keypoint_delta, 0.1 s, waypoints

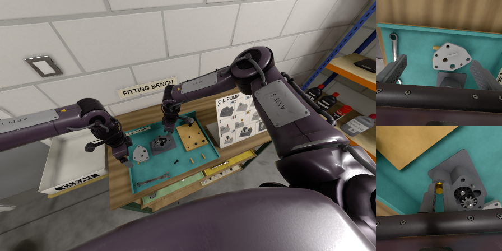R -104 601 412, -15 99 1, -11 0 -99, 11. L -282 557 256, 0 100 1, -39 0 92, 110. Base. Camera 1486, 0 79 61, 100 0 0

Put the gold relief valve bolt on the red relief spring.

R500501499499500490501500513 L500500501500501498500500498 B499501500
